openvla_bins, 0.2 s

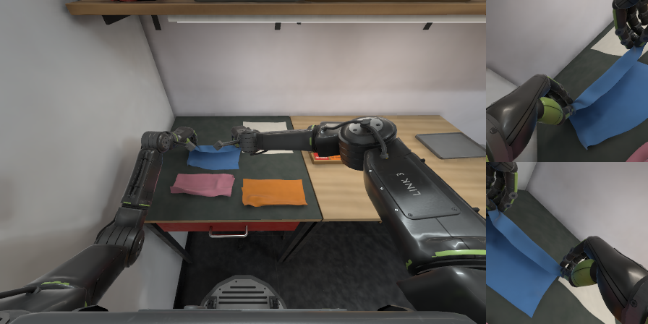R -28 -75 749, -7 41 91, -23 -89 39, 0, tips 15 43 123, 22 55 125, 4 53 124, -12 49 122, -28 52 110. L -220 -71 748, 7 42 90, -23 89 -39, 0, tips 16 -44 122, 21 -59 125, 4 -57 124, -13 -55 122, -28 -56 109. Base. Head 0 49. Camera 1414, 0 -66 -75

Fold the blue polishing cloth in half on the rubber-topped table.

128 138 126 122 130 127 0 128 128 128 128 128 128 128 128 128 128 128 128 128 128 128 128 138 125 120 127 129 0 128 128 128 128 128 128 128 128 128 128 128 128 128 128 128 128 128 128 128 128
